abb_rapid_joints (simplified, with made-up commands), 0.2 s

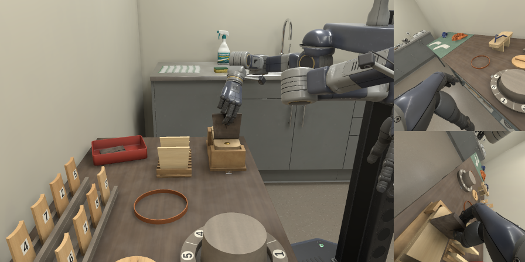R joints 69 81 -81 115 89 -60 -38, 451 -180 146, 33 -9 -94, 27 96 0, 5, tips 15 36 124, 23 56 125, 6 56 126, -9 40 59, -21 39 54. L joints -15 91 64 116 -67 -94 -34, 404 435 250, 22 -14 -97, -57 -82 -1, 96, tips 15 12 123, 21 -106 124, 4 -106 125, -13 -107 122, -28 -104 102. Torso joints 528. Base. Camera 866 823 525, -27 -89 -36, -96 29 0
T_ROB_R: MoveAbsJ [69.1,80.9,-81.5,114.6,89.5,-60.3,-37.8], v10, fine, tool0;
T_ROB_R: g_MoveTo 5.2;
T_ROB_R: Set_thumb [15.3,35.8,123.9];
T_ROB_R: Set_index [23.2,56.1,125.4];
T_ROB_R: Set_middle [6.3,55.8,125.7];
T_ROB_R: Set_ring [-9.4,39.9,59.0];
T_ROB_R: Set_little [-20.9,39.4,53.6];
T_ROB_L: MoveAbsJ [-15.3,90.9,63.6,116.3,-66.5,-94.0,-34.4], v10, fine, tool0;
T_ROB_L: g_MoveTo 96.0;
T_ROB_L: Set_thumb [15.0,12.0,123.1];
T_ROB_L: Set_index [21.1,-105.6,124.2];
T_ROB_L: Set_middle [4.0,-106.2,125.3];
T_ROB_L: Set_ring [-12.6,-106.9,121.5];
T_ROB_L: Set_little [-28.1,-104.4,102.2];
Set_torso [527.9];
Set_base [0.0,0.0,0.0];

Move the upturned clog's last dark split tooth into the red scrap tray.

T_ROB_R: MoveAbsJ [68.9,81.4,-80.6,114.5,90.2,-60.9,-37.6], v30, fine, tool0;
T_ROB_R: g_MoveTo 0.0;
T_ROB_R: Set_thumb [16.3,48.9,119.3];
T_ROB_R: Set_index [22.2,48.8,122.7];
T_ROB_R: Set_middle [5.7,48.3,121.9];
T_ROB_R: Set_ring [-10.4,40.9,57.5];
T_ROB_R: Set_little [-20.9,40.4,52.0];
